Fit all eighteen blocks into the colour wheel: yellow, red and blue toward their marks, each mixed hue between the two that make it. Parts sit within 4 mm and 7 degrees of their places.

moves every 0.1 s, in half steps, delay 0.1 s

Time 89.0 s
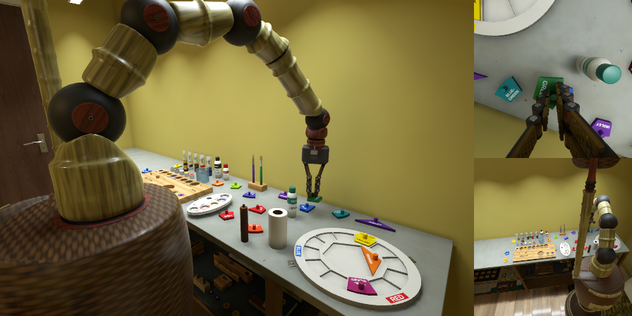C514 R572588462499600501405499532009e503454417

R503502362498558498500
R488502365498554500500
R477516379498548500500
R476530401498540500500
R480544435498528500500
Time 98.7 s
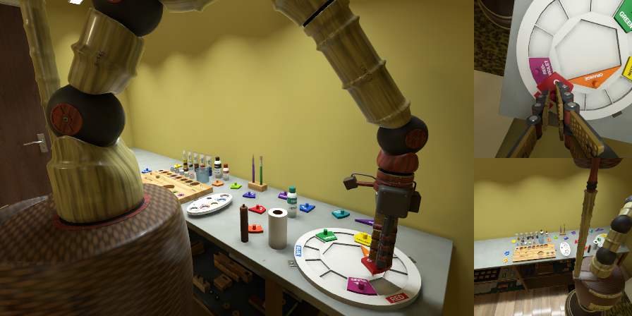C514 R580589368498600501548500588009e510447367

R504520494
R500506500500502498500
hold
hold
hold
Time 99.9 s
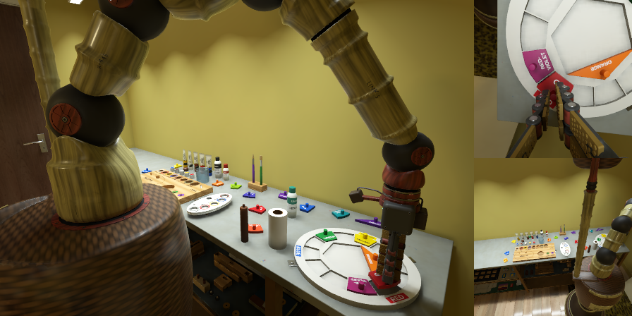C514 R583596364500600500557500582009e513451366

R502516496500502500500
R500522496
R498520498
R498516500500500498500
R498510500
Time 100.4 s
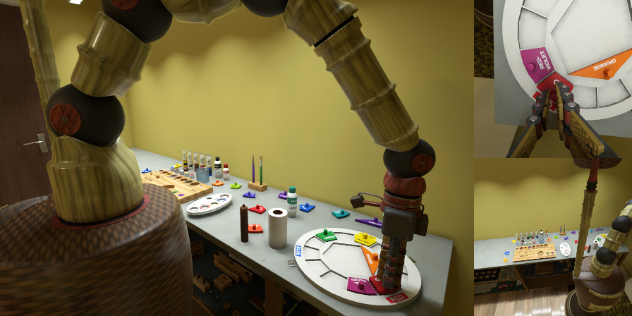C514 R584600364500600500558500581009e514454366

R498506500
hold
hold
R498502498500500500510
R498502498500500500506
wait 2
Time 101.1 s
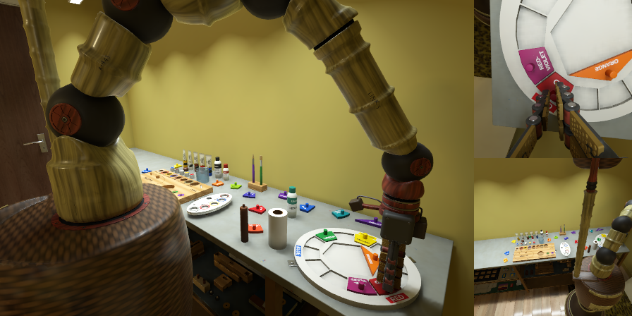C514 R584601364501600500558500581009e515454366

hold
R498500500
R498496500500500500508
R498482502
R494464506
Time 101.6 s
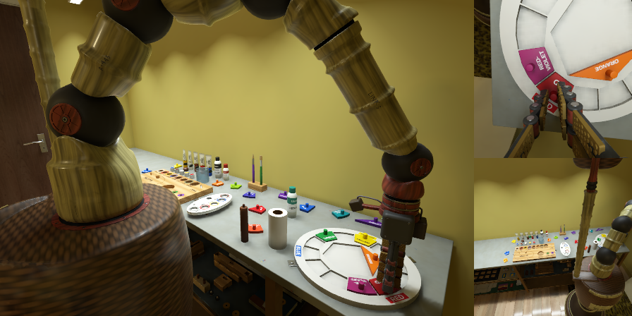C514 R584601364500600500558500581015e515454366

R486436525
R475416546
R463402576500502500500
R448404599
R441416614500502500500
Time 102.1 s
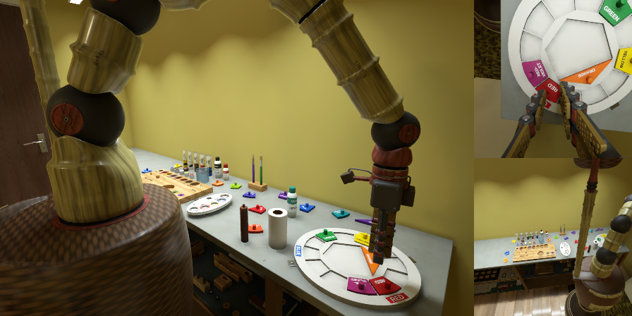C514 R580585373501600500558500581024e506441371

R439434620500502502500
R437462620
R439486620500502502500
R437500618502504502500
R439502620
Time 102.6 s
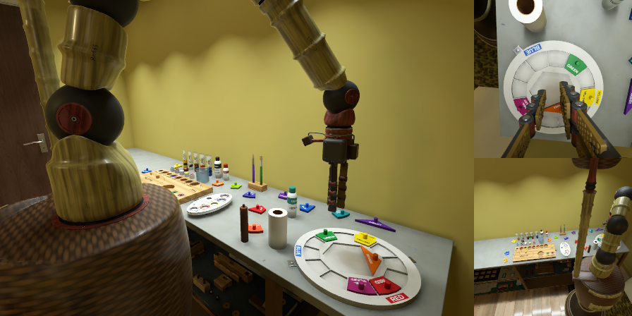C514 R564570404501600499560500580024e491429385

R437502618502502502500
R437504618502502502500
R437504620
R439502620502502502500
R439502620502502502500
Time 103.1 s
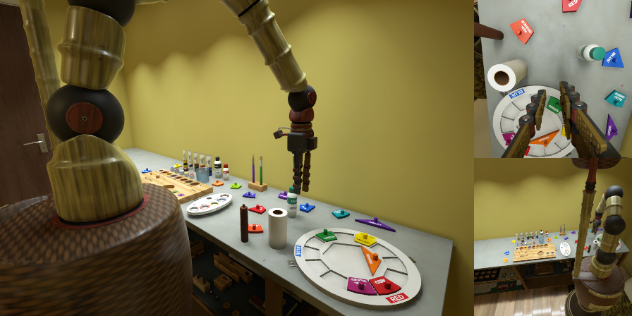C514 R549570435501600499562500579024e484428400

R439502620502504500500
R437504620
R439504620502502502500
R439514620502502502500
R439528620
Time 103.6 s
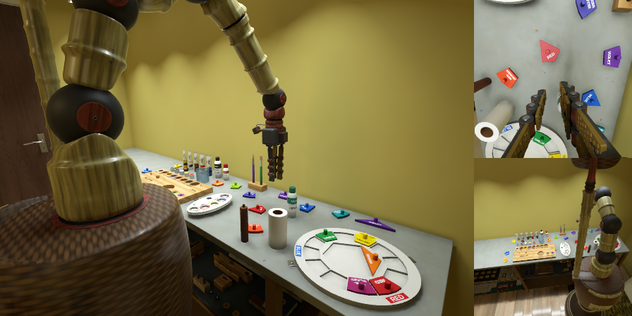C514 R533570466501600499564501577024e477430415

R437556618502502500500
R439580616
R444598606502502502500
R452598593
R466580564504502500500
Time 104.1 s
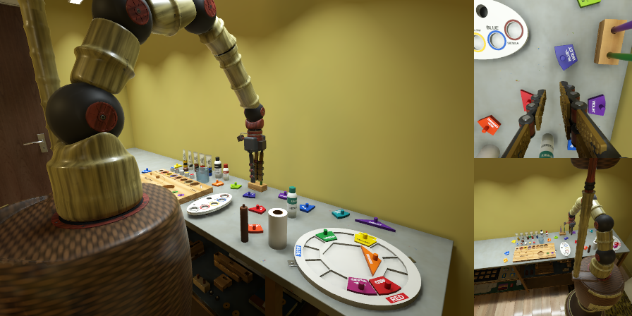C514 R518585497500600498565501576024e474444436

R478556539
R489528517
hold
Re500520500
R502502496
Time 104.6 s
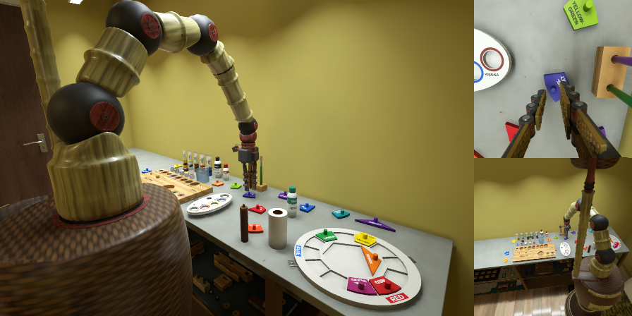C514 R513597507500600499566501575024e474454444

hold
R500504498
R498514500
R496526502
R498532500
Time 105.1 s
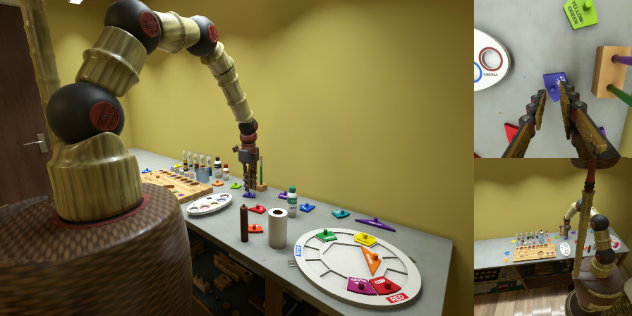C514 R513597507500600500566500575024e474455444

R500528498500500500476
R500518496
hold
hold
hold
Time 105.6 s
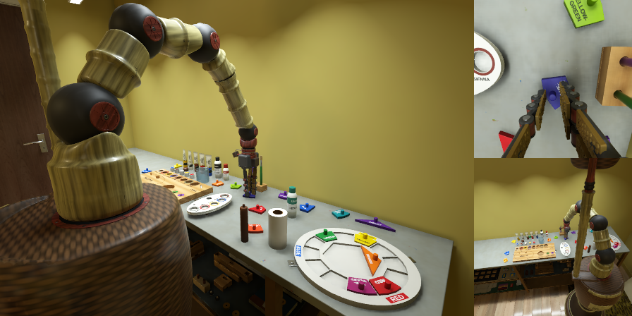C514 R513604508500600500566500575024e475459446

hold
hold
hold
hold
hold
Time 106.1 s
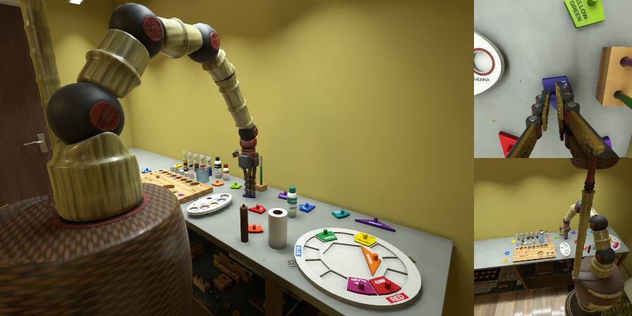C514 R513604508500600500566500575009e475459446

R500496498
R500482498
R502464494502502500500
R509438481500504500500
R520418465500508500500
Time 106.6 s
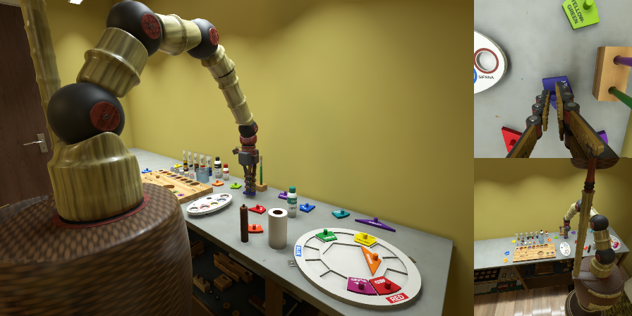C514 R514599507500600500566500575009e474457445

R536406442500514500500
R549406417498520502500
R558408396498524502500
R561412386498526500500
R559434378498528500500
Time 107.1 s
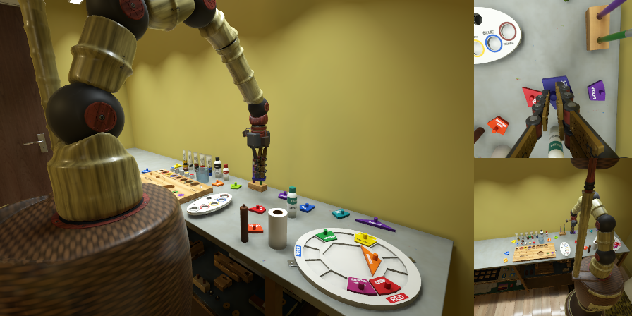C514 R525575489500600501577500564009e475439429

R556458376498528500500
R552484375498528500500
R548496375498528500500
R542502371498528500500
R538502369496528500500
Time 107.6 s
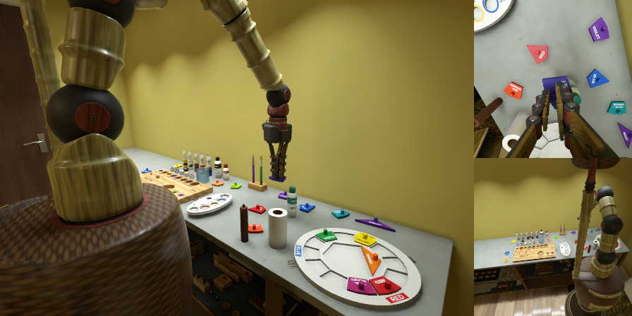C514 R538567457499600501590500543009e477428410

R534502368498528498500
R532502368498528498500
R526502366498528500500
R522508366498528500500
R518526365498528500500
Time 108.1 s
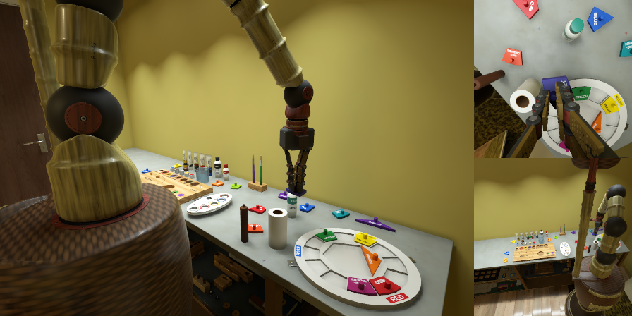C514 R545567427500600501598500521009e479424394

R514546365498526500500
R508572369496526500500
R505590379496524500500
R502598402498520498500
R500594428498514498500
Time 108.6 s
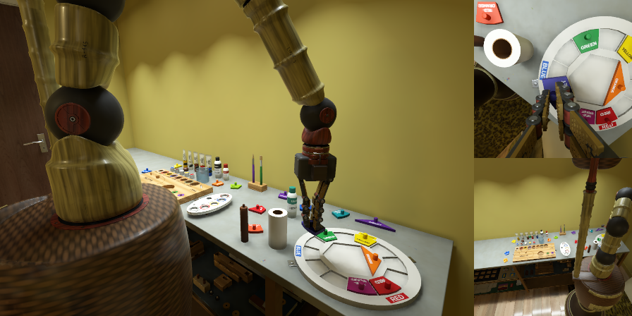C514 R549582392499600501600501496009e487429381

R498578460498508498500
R497556482
R498530494
hold
hold
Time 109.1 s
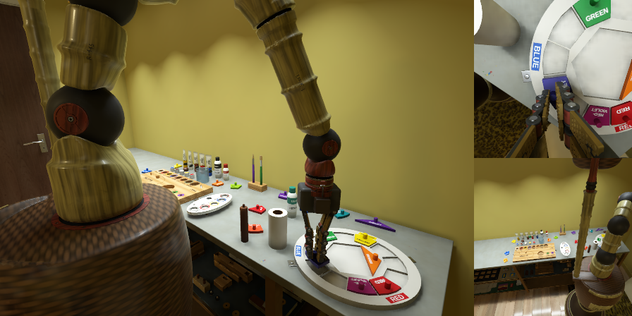C514 R549596385500600500600500491009e496438378

hold
hold
hold
R502502496
R502502496
hold
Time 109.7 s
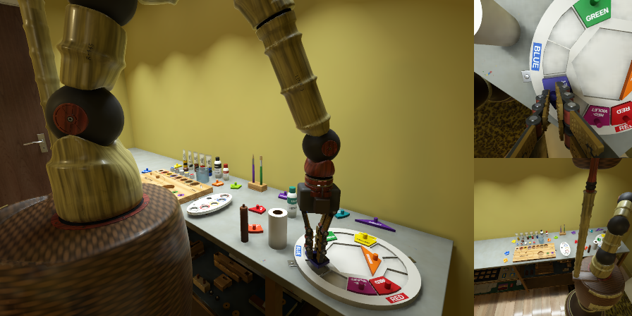C514 R549596385500600500600500491009e496438378

hold
R500512496
R500524496
R500528496
R500522498500500498500
R500514498
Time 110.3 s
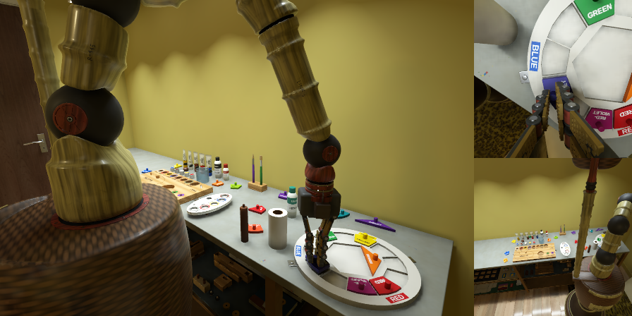C514 R549600385500600500600500491009e498441378

R500510498
R500506498
hold
hold
R500502498500500500510
R500502498500500500506
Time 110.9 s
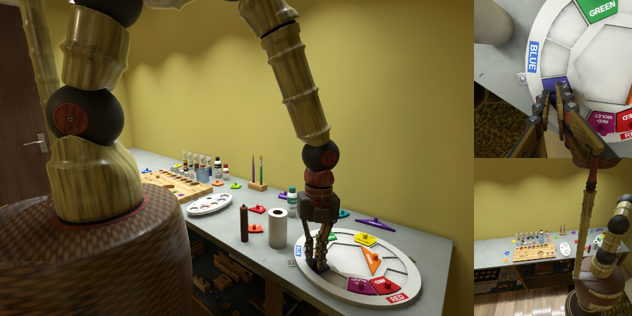C514 R549602385500600499600499491009e499442378

hold
hold
hold
hold
R498494496500500500509
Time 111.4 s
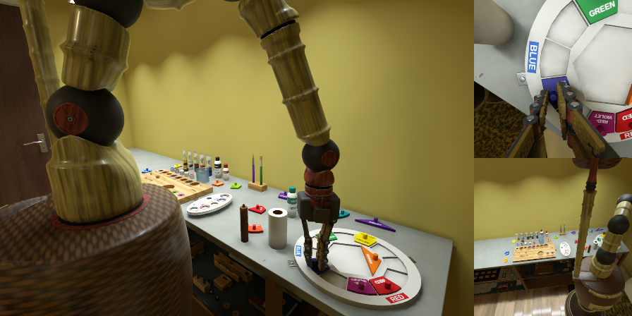C514 R549602385500600499600499491015e499442378

R498480496
R500456500
R498430502
R489414513502502500500
R476410530502506500500
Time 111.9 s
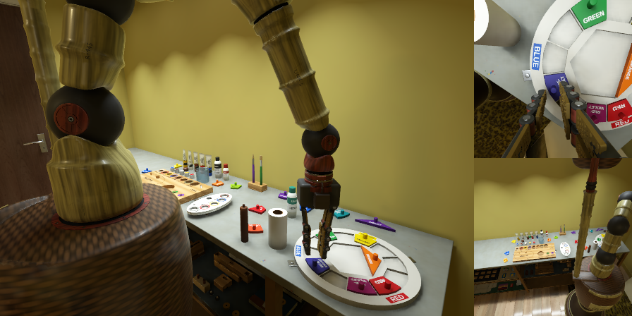C514 R549591385501600499600499491024e494436378

R459418553500508502500
R445428576500510502500
R431452590500514502500
R426476599500516502500
R424494601500514502500
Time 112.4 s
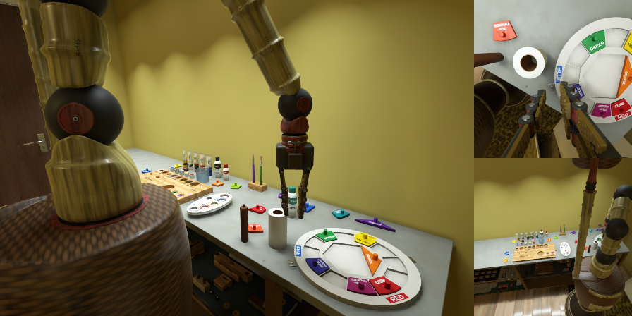C514 R536573403501600499598499482024e477422383

R424502601502514502500
R426508597502514502500
R431516588502514502500
R444536572502512502500
R459564551502508502500
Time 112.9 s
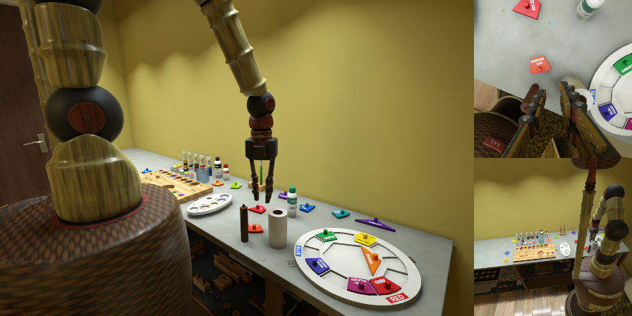C514 R518574428501600499596498470024e468421394

R474584528502506504500
R489592511
R496582500
R498564498
R496538498
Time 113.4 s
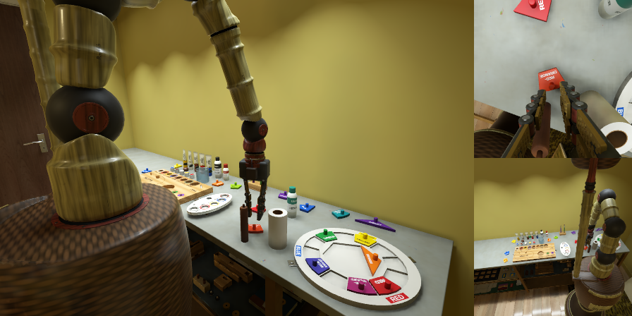C514 R514594434499600499594500467024e476432405

R498518498502500498500
hold
hold
hold
R498516498
